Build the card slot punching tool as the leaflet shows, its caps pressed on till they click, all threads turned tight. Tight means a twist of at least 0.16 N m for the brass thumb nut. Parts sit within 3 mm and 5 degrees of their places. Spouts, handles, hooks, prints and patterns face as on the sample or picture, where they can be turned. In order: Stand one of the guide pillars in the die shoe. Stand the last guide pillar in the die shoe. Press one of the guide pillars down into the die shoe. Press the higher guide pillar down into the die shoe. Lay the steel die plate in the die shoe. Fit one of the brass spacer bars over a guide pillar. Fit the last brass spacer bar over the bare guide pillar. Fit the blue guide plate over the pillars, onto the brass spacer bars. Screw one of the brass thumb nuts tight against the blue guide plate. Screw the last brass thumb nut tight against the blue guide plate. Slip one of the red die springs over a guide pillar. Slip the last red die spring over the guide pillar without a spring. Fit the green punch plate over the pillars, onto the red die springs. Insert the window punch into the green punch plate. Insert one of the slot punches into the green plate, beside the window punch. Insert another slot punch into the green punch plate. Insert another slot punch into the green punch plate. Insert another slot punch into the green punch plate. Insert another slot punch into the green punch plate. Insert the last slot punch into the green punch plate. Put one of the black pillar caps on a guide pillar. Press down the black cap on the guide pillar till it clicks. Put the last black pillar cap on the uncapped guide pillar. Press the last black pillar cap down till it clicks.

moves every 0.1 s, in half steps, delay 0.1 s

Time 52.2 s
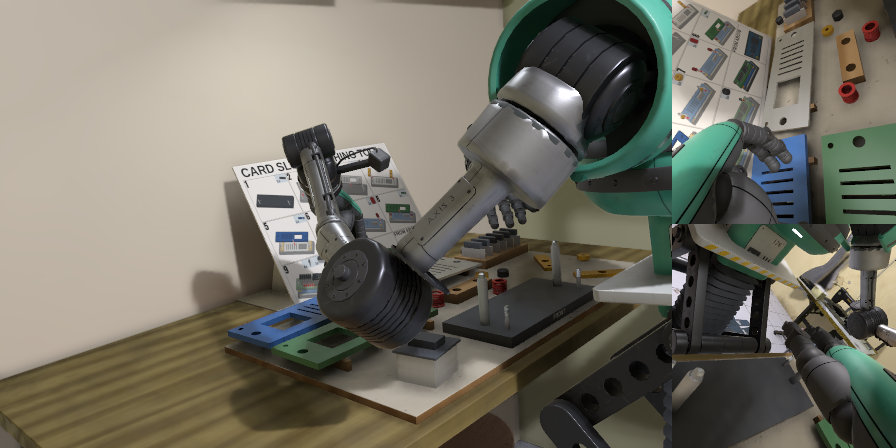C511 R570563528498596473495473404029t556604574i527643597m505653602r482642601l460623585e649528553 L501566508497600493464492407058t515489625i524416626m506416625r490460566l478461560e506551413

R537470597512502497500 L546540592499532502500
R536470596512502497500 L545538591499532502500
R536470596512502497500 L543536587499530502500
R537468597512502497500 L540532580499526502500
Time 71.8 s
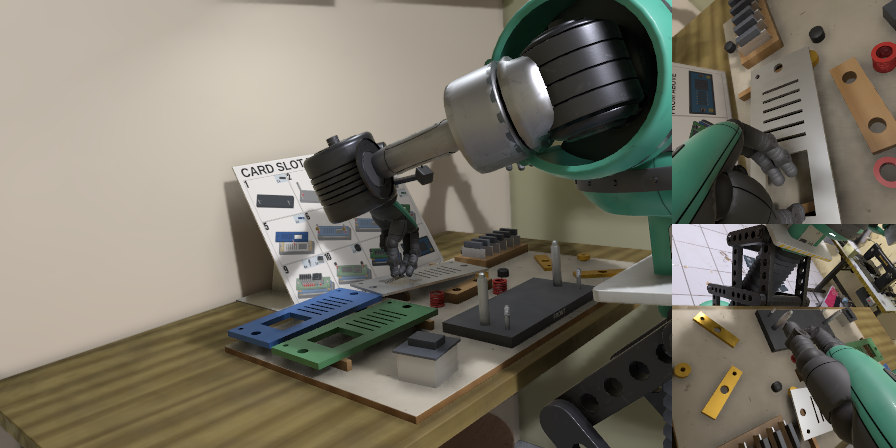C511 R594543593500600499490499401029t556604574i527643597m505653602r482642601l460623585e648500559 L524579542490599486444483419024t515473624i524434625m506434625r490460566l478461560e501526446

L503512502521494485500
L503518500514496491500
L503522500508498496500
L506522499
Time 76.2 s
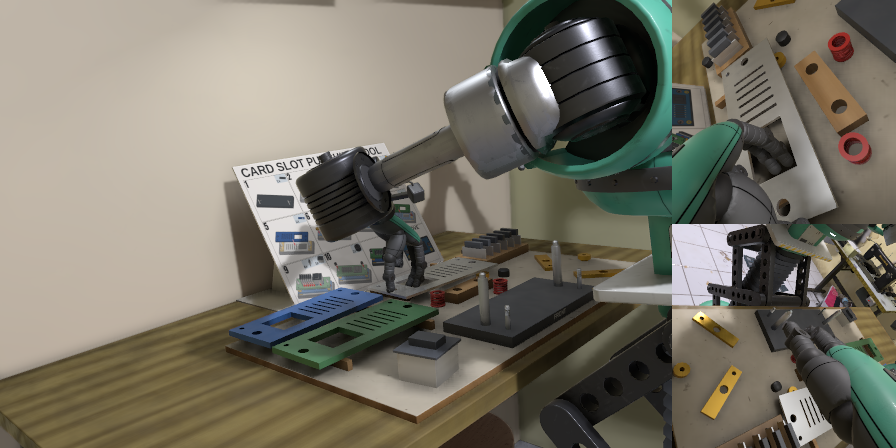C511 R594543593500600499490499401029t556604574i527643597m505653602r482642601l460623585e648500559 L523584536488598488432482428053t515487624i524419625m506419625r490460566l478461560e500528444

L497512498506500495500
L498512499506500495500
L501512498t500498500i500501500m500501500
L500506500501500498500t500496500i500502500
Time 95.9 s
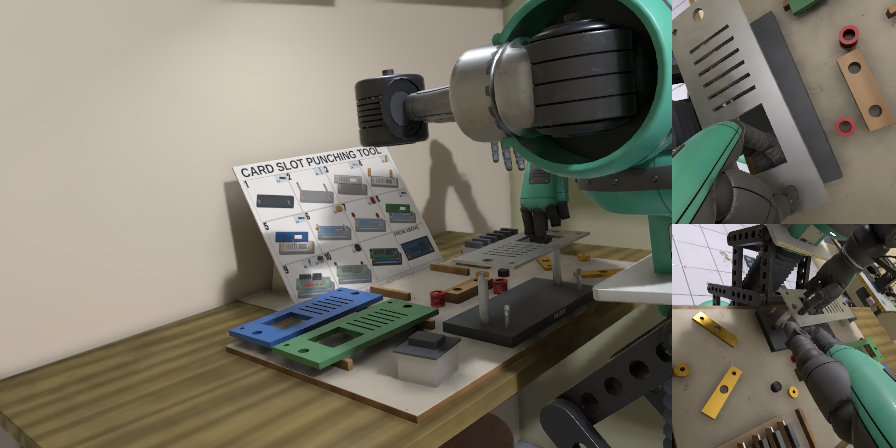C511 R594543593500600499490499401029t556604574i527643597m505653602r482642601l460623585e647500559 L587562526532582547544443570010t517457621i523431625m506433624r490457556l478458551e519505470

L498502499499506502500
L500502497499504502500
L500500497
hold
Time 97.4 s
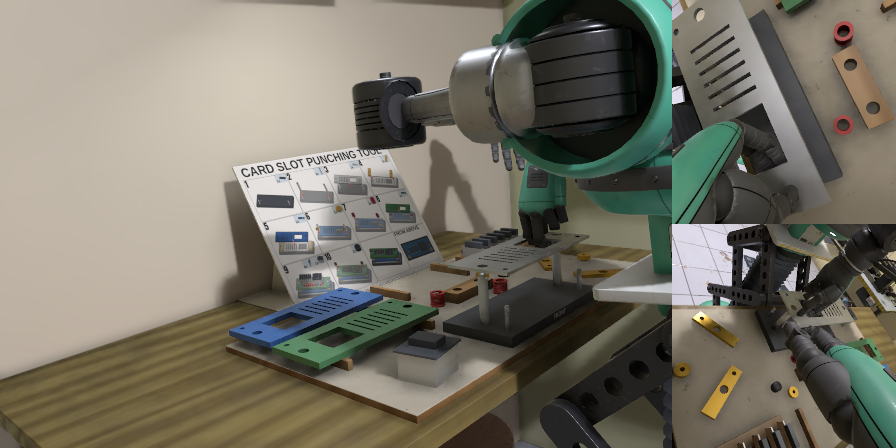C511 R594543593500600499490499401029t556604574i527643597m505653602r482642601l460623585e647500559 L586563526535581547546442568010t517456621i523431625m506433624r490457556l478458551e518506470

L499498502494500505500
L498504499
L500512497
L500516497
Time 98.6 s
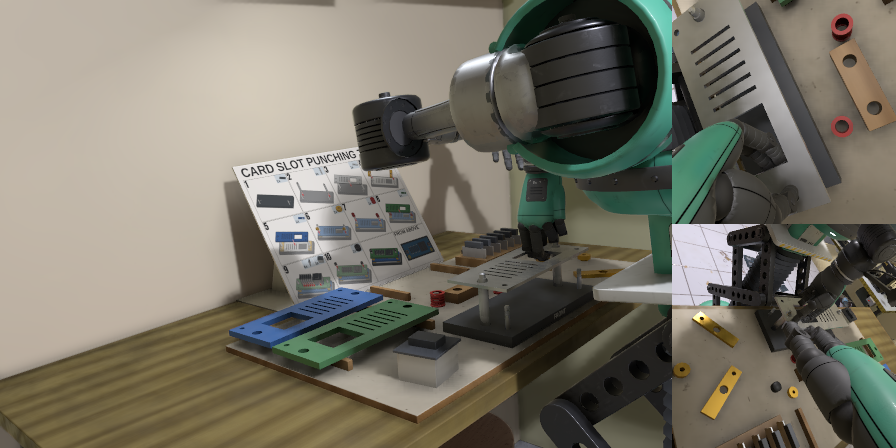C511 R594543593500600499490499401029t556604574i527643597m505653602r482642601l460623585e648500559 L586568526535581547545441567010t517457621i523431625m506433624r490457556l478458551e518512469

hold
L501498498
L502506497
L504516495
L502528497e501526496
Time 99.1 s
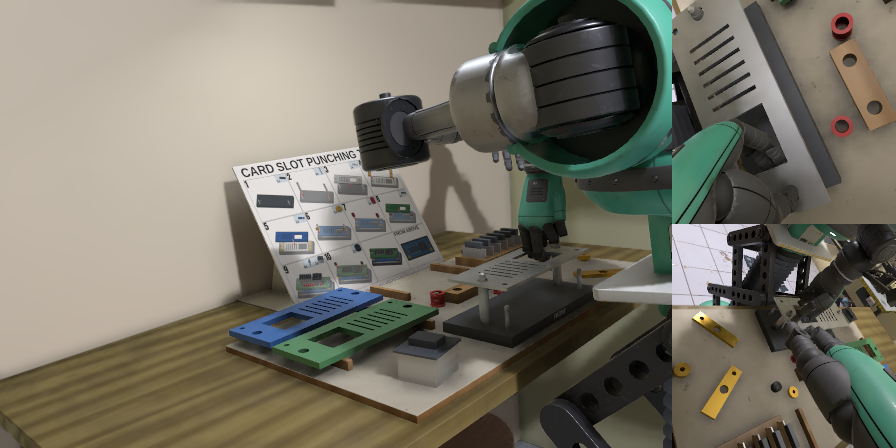C511 R594543593500600499490499401029t556604574i527643597m505653602r482642601l460623585e647500559 L586569526535581547545441567010t517456621i523431625m506433624r490457556l478458551e518512469

L501534496496502502500e502540491
L501534496497502500500
L500528497500500500500
L500522497501500498500e492506491
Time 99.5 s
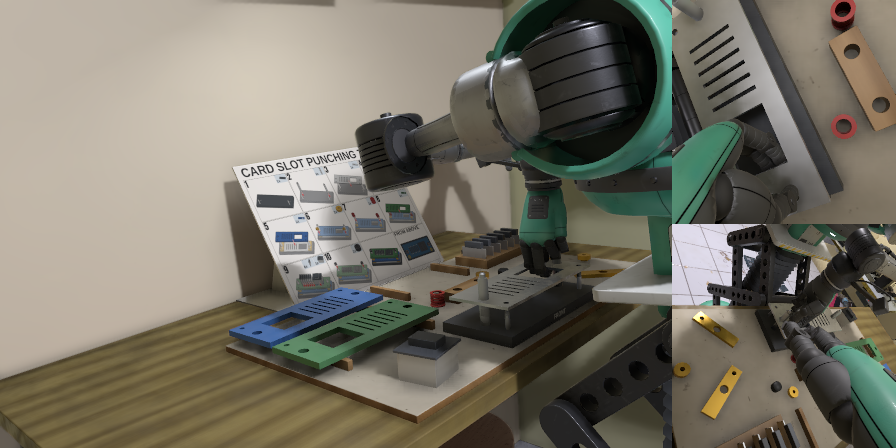C511 R594543594500600499490499401029t556604574i527643597m505653602r482642601l460623585e648500559 L587577526536580547545440566010t517456621i523431625m506433624r490457556l478458551e518520467

L500514497501500498500e489496494
Le494492498
hold
hold
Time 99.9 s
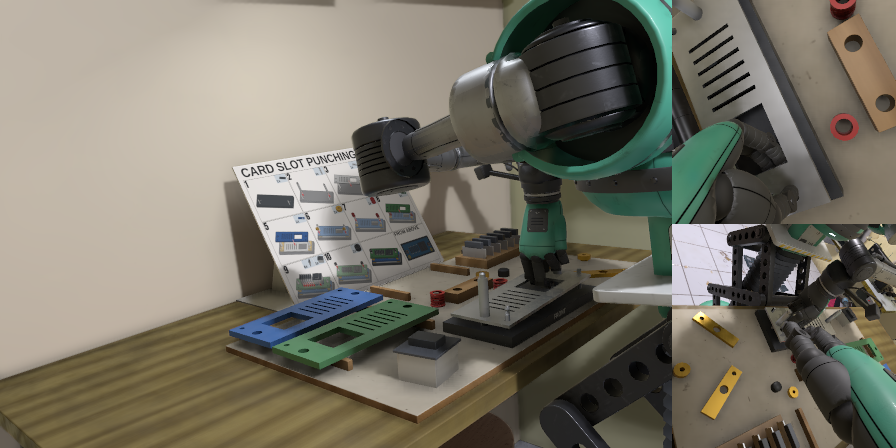C511 R594543593501600499490499401029t556604574i527643597m505653602r482642601l460623585e648500559 L586580526538578549544438565010t517456621i523430625m506433624r490457556l478458551e517520466

hold
L498502499499500502500t501496498i499508498m500504498
L497504498496500502500t501500500i500501500m500501500
L495500496494500505500t500501500i500499500m500499500
L495496496492500507500
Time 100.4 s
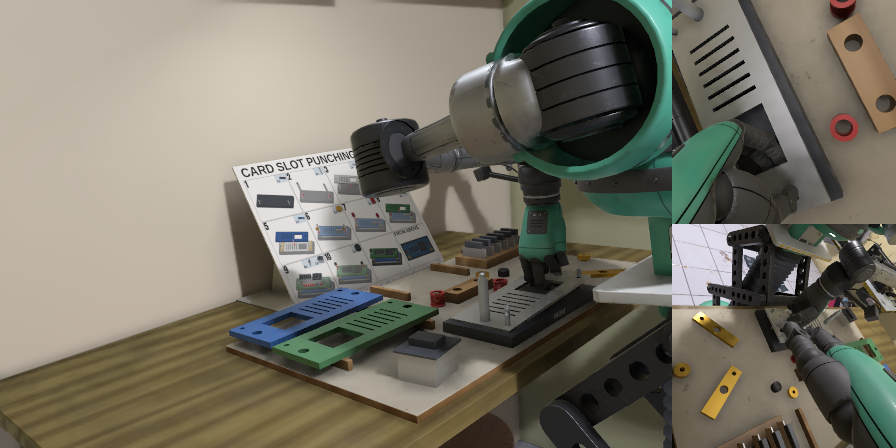C511 R594543593500600499490499401029t556604574i527643597m505653602r482642601l460623585e648500559 L586581526539578550543437565010t517457621i523430625m506432625r490457556l478458551e516520466

L495496496494500505500t500501500i500499500m500499499
L494494495495500504500m500500499e504504501
L494494495495500504500t500509501i500494500m500495500r500501501l500501501e506512499
L494494495495500504500t499511502i500497500m500497500r500501502e507512500
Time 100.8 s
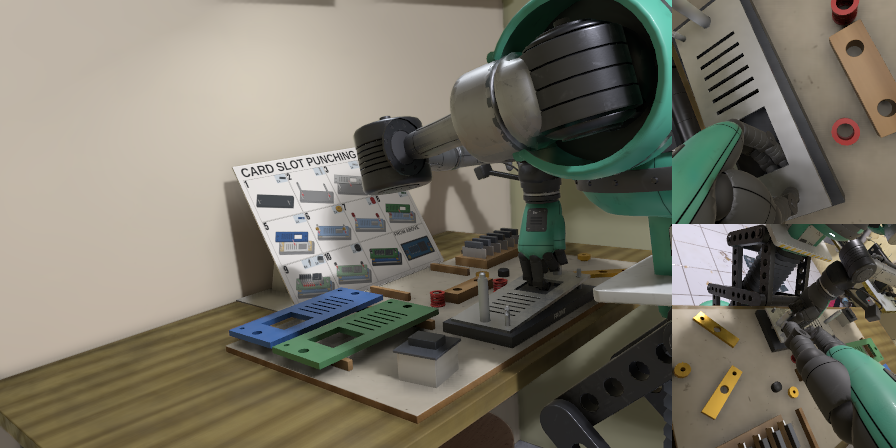C511 R595543594500600499490499401029t556604574i527643597m505653602r482642601l460623585e648500559 L585581525536581547545441567015t517458621i523428626m506429625r490457556l478458551e517520467

L499494494495500504500t499518503i501491500m500492500r500503503l501503503e506506502
L502494491495500504500t499512502i501494500m500496499r500501505l501502503
L504494491t499514501i501490499m500493499r500501504l501501506
L504498491496500502500t499512501m500494500r500500503
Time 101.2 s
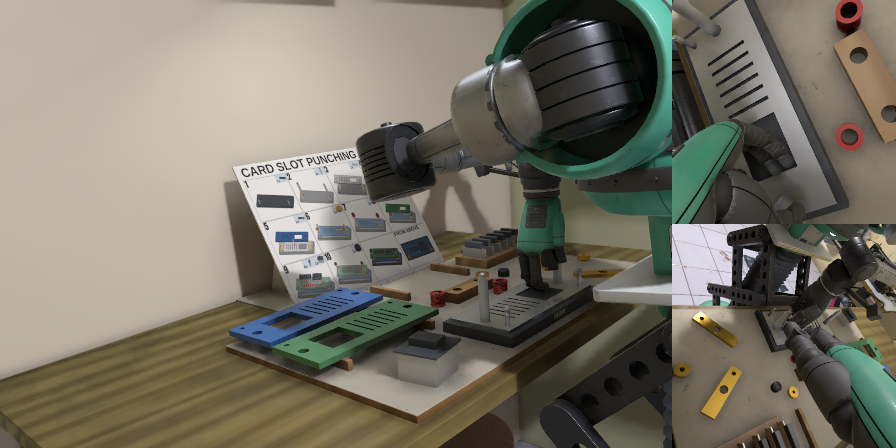C511 R594543593500600499490499401029t556604574i527643597m505653602r482642601l460623585e647500559 L585580523534583544546445569041t515476624i524419626m506421625r490459561l478461554e519522467

Li500497500m500498500r500500502
L500500497t500505500m500503500r500500502l500500502
Li500499501r500500502
Lr500500502l501500501
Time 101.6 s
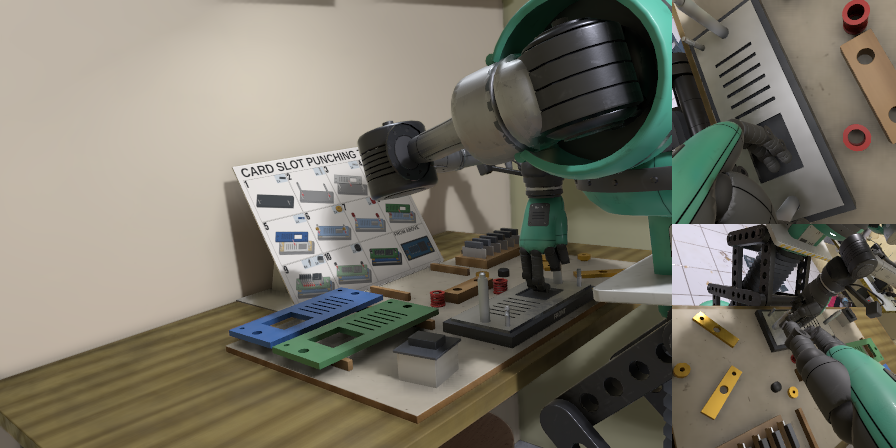C511 R594543593500600499490499401029t556604574i527643597m505653602r482642601l460623585e648500559 L585579522533584543547446570054t515487624i524417626m506419625r490460565l479461559e519521467

Li500498500r500500502
Li500497500
R500494500 L500496500
R500480500e500484497 L500484500e505490496
R501464498e498464493 L501466498502500501500e509478492
R501450498502500501500e496450492 L501450498i500502500e511464488
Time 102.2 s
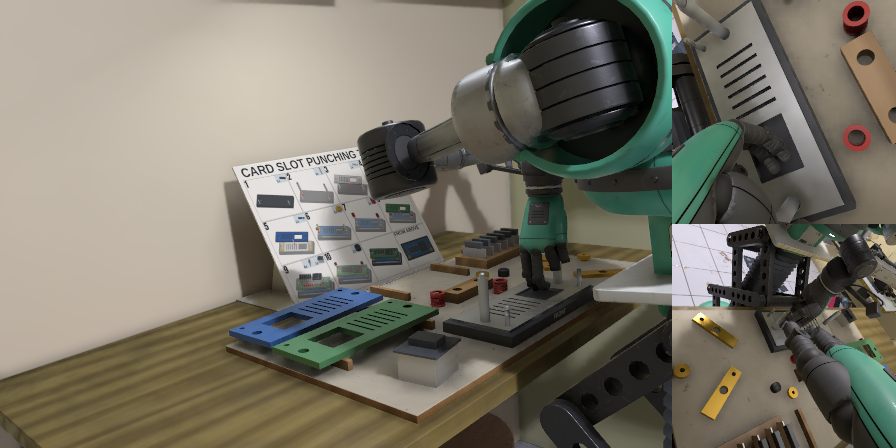C511 R594542594501600499490499401029t556604574i527643597m505653602r482642601l460623585e647499559 L585578522533584542547446570055t515487624i524414626m506419625r490460566l479461559e519521467

R502444497e493446492 L501444498i500504500e508458489
R501448498e493448492 L500448500i500505500e507456490
R500458500e492452494 L500458500e509460492
R497462500e492454494 L500462500e509462492
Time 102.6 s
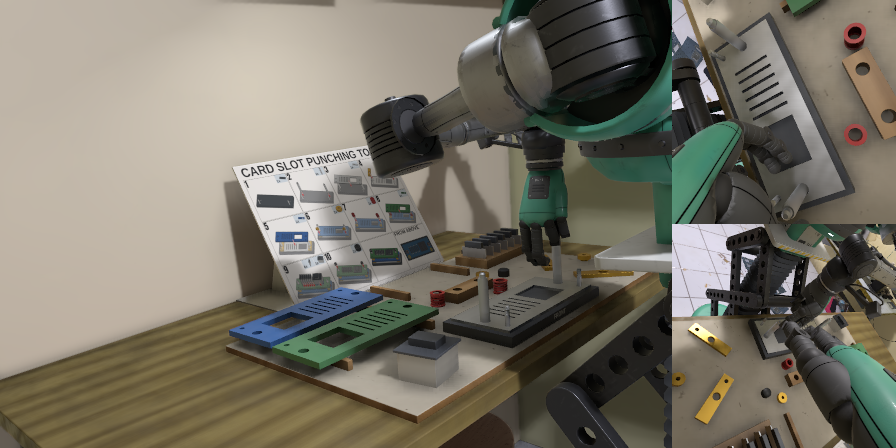C511 R595529593500600500490500401029t556604574i527643597m505653602r482642601l460623585e646485557 L585566522533584543547446570053t515487624i524418626m506419625r490460566l479461559e521510464

R499460502e492452494 L500458500e506460492
R500462500e492454494 L500460500e506462492
R500462500e492456494 L500464500e508464493
R500470500e492458494 L500470500e509468492
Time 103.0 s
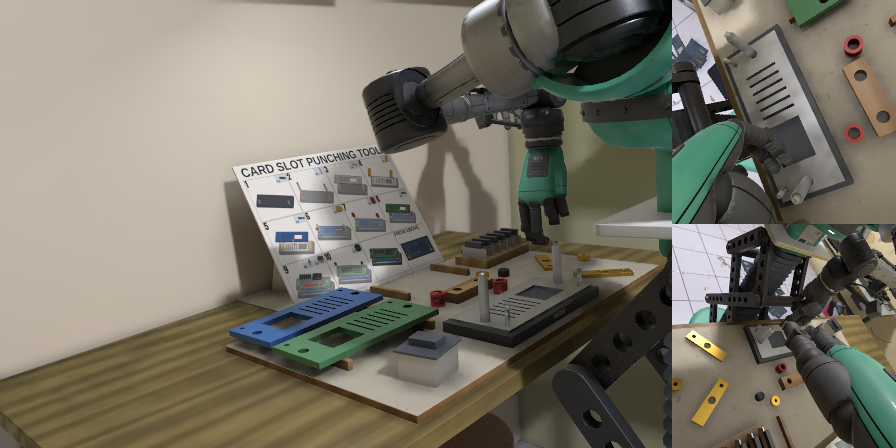C511 R594521593500600500490500401029t556604574i527643597m505653602r482642601l460623585e644475555 L585557522533584543547446570052t515487624i524419626m506419625r490460566l479461559e523502463

R500484500498500499500e492472497 L501484498498500499500e506482492
Le504496495
R500504500 L498502499
hold
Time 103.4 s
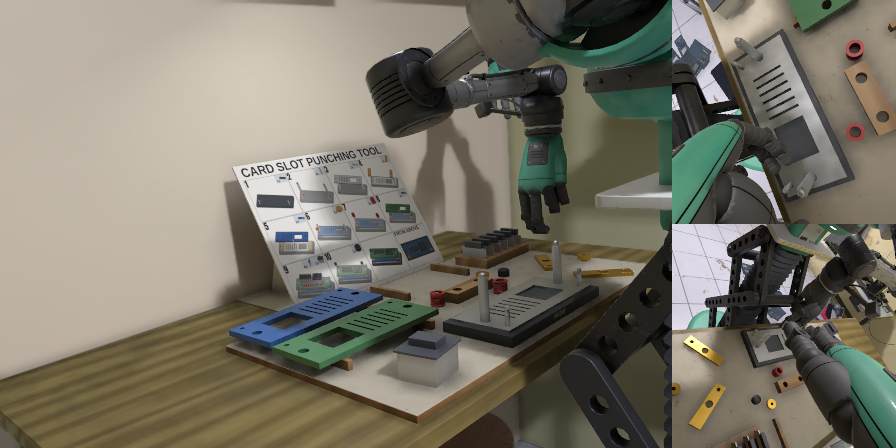C511 R595518593501600499490499401029t556604574i527643597m505653602r482642601l460623585e643472555 L585554522533584543547446570052t515487624i524419626m506419625r490460566l479461559e524500462

hold
hold
Rt504498502i499498503m500498502
Rt519479513i495490511m499476518r500492506l500498502
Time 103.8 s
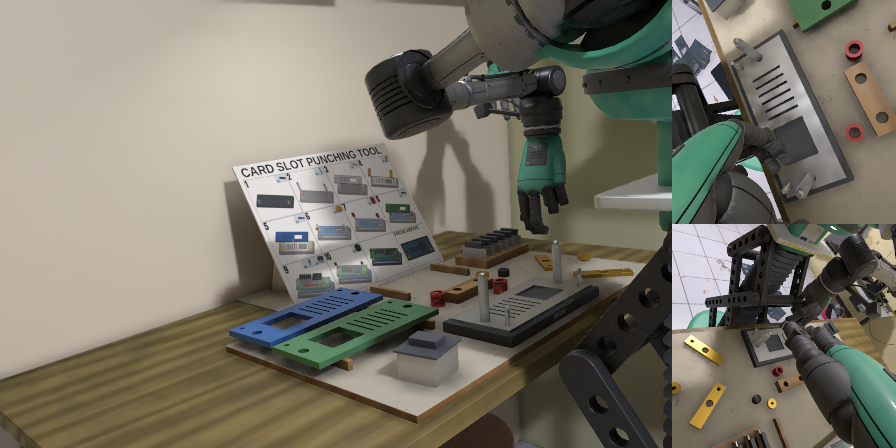C511 R594518594501600499490499401029t556604574i527643597m505653602r482642601l460623585e643472555 L585554522533584543547446570052t515487624i524419626m506419625r490460566l479461559e524500461

Rt520450532i492480518m499423519r503448520l503474517
Rt496423544i491473520m501399483r506410497l512434512
Rt452410537i494472516m503422454r507414458l517422481
Rt445435520i496481509m502468456r504454448l513447459
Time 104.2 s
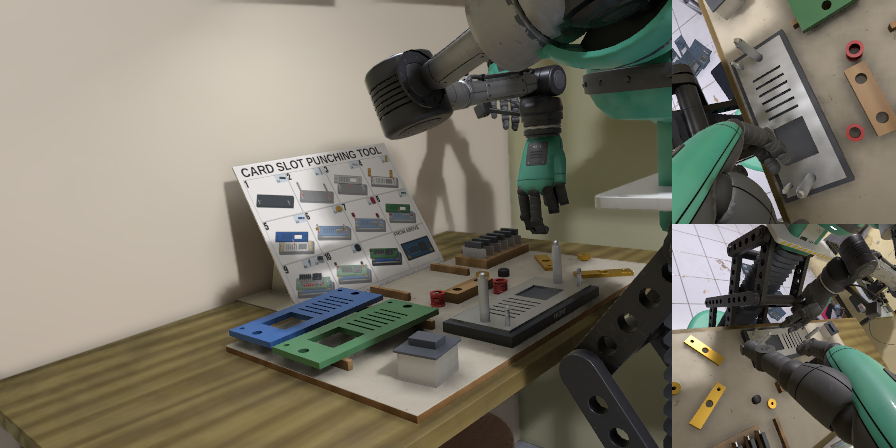C511 R594518593501600499490499401027t576558605i519624614m504575619r486586622l466592603e643472555 L585554522533584543547446570052t515487624i524419626m506419625r490460566l479461559e524500461

Rt457461502l509482464
Rt480483497m500499494
Rm500500498r500500494l501500495
hold
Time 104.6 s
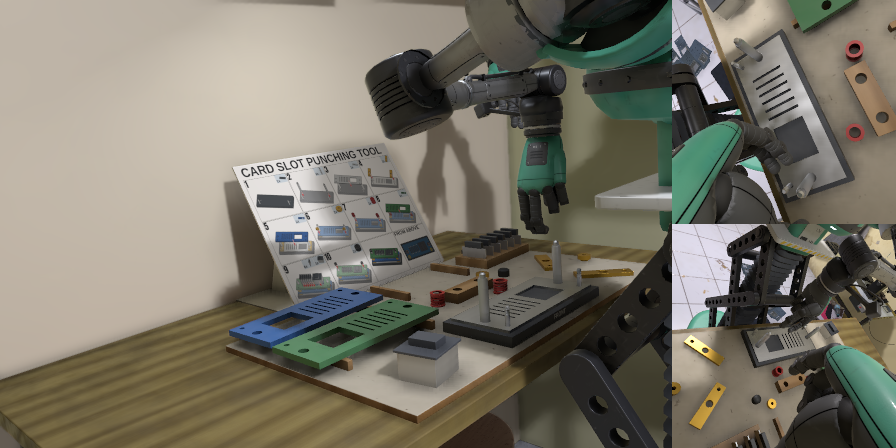C511 R594518593501600499490499401069t518491624i515606623m506543575r490540570l478538562e643472555 L585554522533584543547446570052t515487624i524419626m506419625r490460566l479461559e524500462

R500500497t499506501i500492502
R504510491501500498500t499511501i500485502 L493498492499496502500
R510526480501500496500t499512501i500483496 L483496483498488503500
R518546466499500492500t500511499i500487491 L470496470495478504500
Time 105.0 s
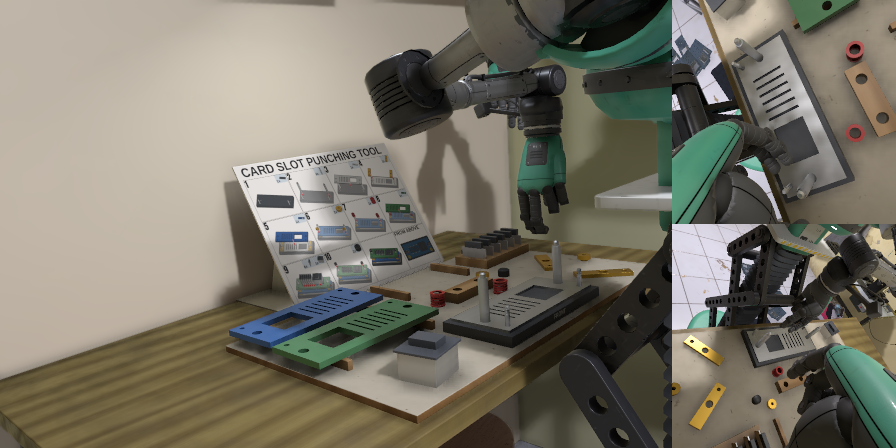C511 R595519593501600499490499401061t515494624i515597625m506543574r490540566l478539560e644472555 L585554522533584543546446571052t515487624i524419626m506419625r490460566l479461559e523500461

R525564453498502489500t500510493i501488484 L460494460493470502500
R529576444498502486500t500512485i501489487 L452492454492466504500e459488472
R528580441499500484500t501510484i502491492 L449492452492464504500e454476471
R531582441499500484500t501509489i500497498 L449492452492464504500
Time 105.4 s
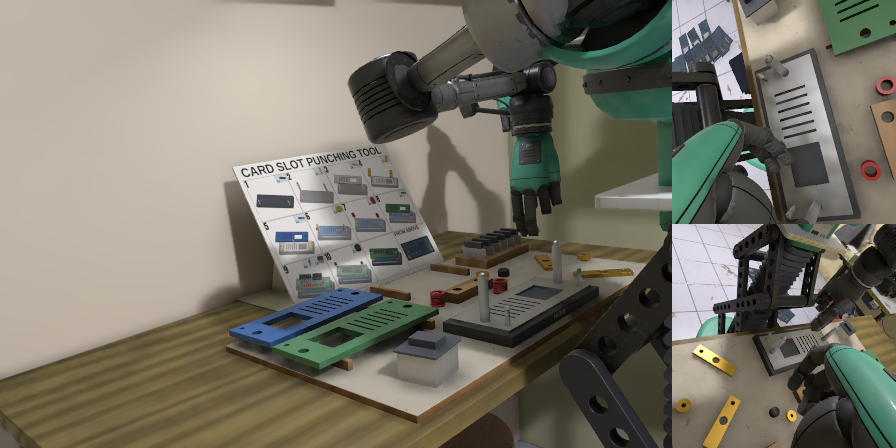C511 R600532584509600499489500401036t515510618i516578610m506543574r490540566l478539560e654477554 L576553514522587544532451581052t515487624i524419626m506419625r490460566l479461559e517500456

R531582441498500486500i500497500e530516493 L449494452490464503500
R531582441498500486500 L450494450489464502500
R530582440498500486500t500502500i500499500 L449494452489464502500
R531582441499502484500t500503499i500497499m500500499l500500499 L449492452492464501500
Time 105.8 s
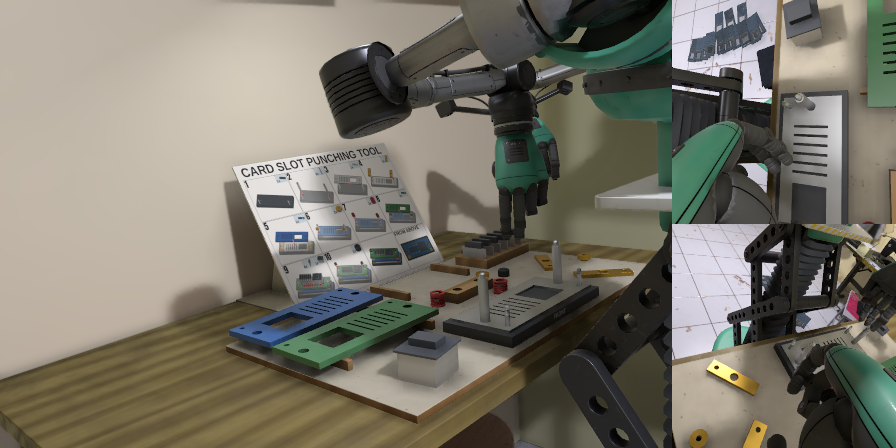C511 R607552570522598498489500401025t516518607i517572608m506543574r490540566l478539560e661482552 L563552502507590542507457590052t515487624i524419626m506419625r490460566l479461559e506498445

R530582443499502484500t500501500i500500499m501500500l501500500 L449492452492464501500
R530582443498500486500t500501499i500498499 L447494454490464500500
R530582440498500486500t501501500i500501501e497520498 L447494454488464499500
R529578444500500487500i500501501 L449494452488464499500
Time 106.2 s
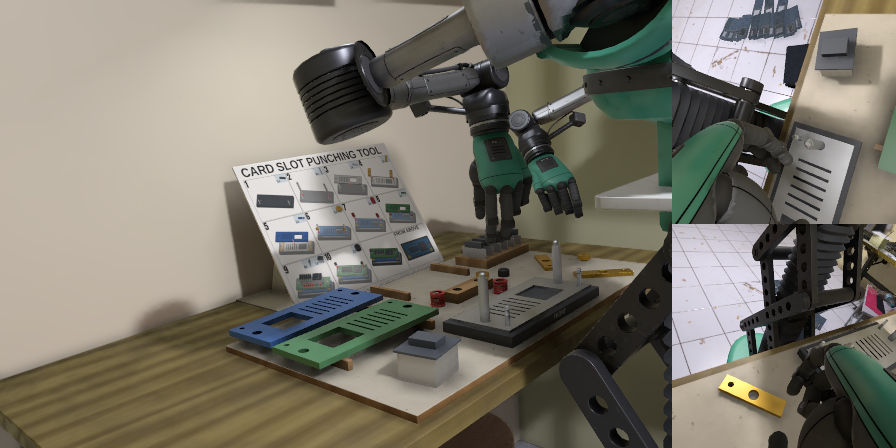C511 R614570557533594497489500401022t516520606i517571607m507543574r490540566l479539560e662487551 L552551492496593537483463591052t515487624i524419626m506419625r490460566l479461559e500498434

R525572449500500487500m499500500 L447492454491462498500
R521554458500500490500 L447492454491462498500
R515536474499500494500 L446494452490464497500
R508518486 L446494452491464496500
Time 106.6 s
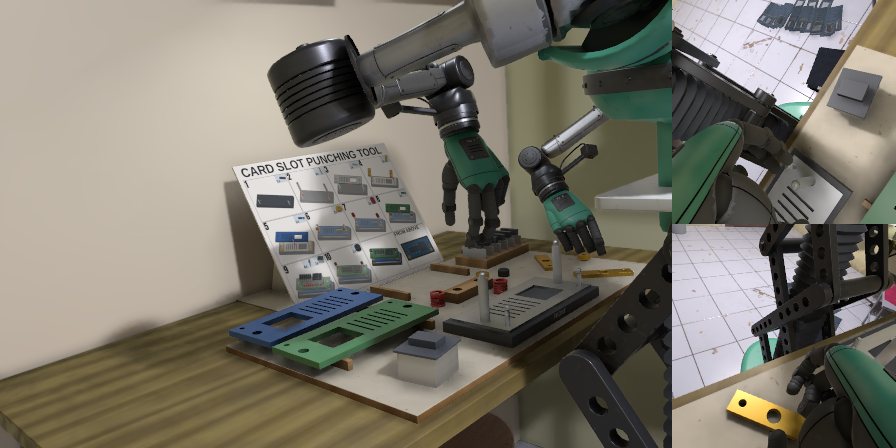C511 R619583548541591497489501401021t517522606i517572608m506543574r490540566l479539560e660491551 L542549483489595529461469586052t515487624i524419626m506419625r490460566l479461559e496497423

L447494454491464496500
L447494454492464494500
L447494454492464494500e491478428
L446494452492464494500
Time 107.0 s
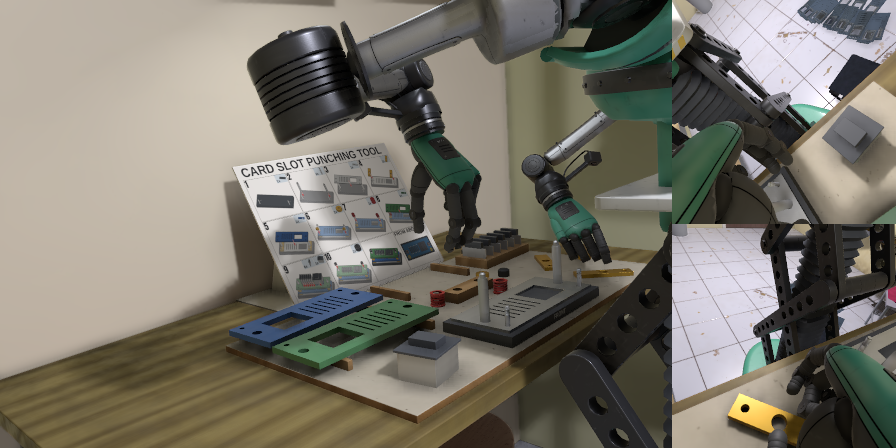C511 R620585546541591496489501401021t517522606i517572608m506543574r490540566l479539560e660492551 L530548473486597520438476575052t515487624i524419626m506419625r490460566l479461559e493495408

L445492454494464495500
L446494452494464495500
L446494452493464492500
L445494454494464491500
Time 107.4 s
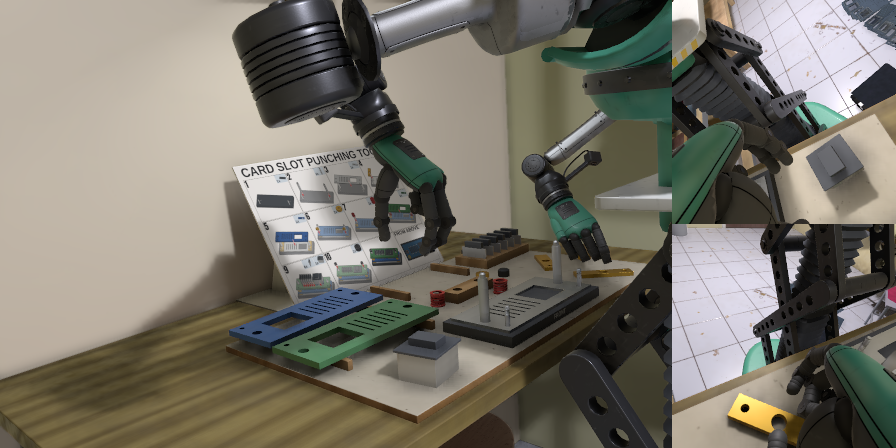C511 R620585547541591496489501401021t517522606i517572608m506543574r490540566l479539560e660492551 L517547461487599510417483554052t515487624i524419626m506419625r490460566l479461559e493490390

L445494454496464492500
L446494452495464494500
L444492451496464492500
L444492451496464492500
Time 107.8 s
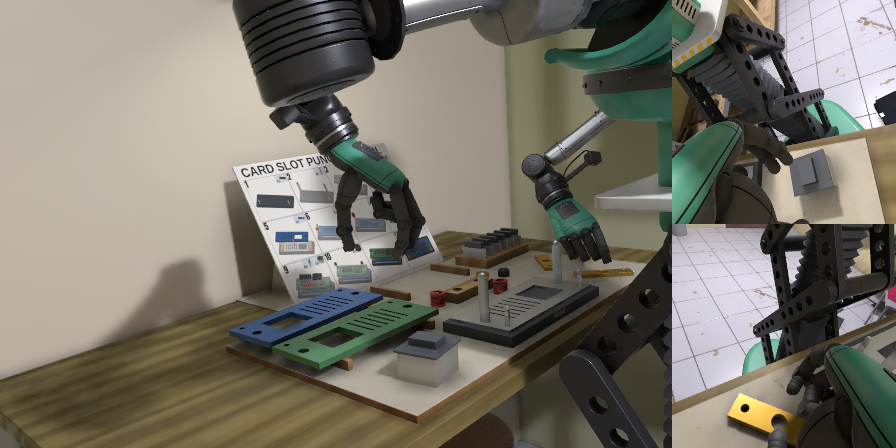C511 R620585547541591496489501401021t517522606i517572608m506543574r490540566l479539560e660492551 L505546451491600504405490530052t515487624i524419626m506419625r490460566l479461559e496485377

L444494451496464492500
L447496454499464492500
L449494458499468492500
L462496467499476494500
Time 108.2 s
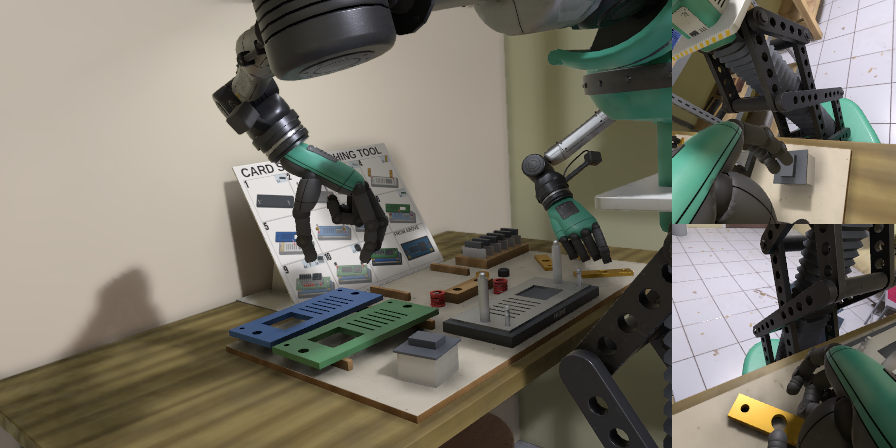C511 R620585547541591496489501401021t517522606i517572608m506543574r490540566l479539560e660492551 L495544442497600501400497507052t515487624i524419626m506419625r490460566l479461559e499482370

L474496478500484497500
L488498489500490500500
hold
L500500500
